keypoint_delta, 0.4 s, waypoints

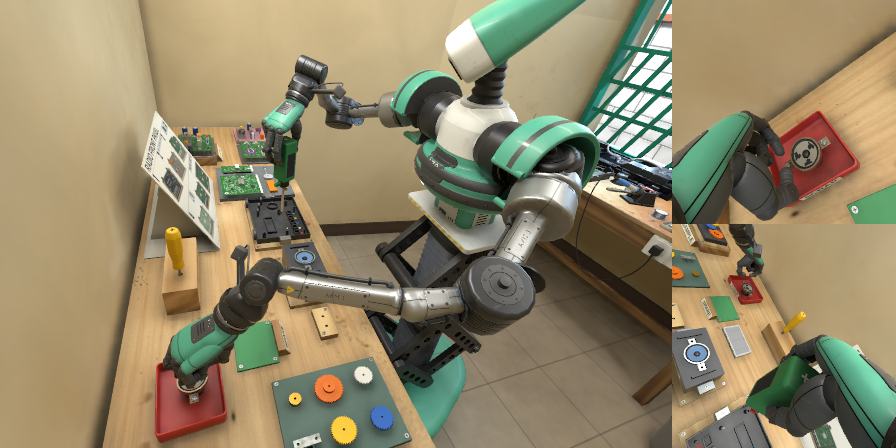R -90 346 792, 0 100 0, -58 0 -81, 36, tips 15 19 124, 23 70 125, 5 70 125, -10 43 56, -22 42 51. L -164 548 340, 2 100 1, 93 -2 37, 7, tips 18 -31 107, 18 -63 108, 6 -43 74, -10 -40 66, -22 -39 60. Base. Camera 630, 7 55 83, 99 -12 0

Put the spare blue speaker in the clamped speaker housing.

R500499500492500488509500512t503537488i499481494m500482493r500499500l500500500 L488534472502500501494499498t500501500i499500500m500500500r500501500l501500499 B500500500
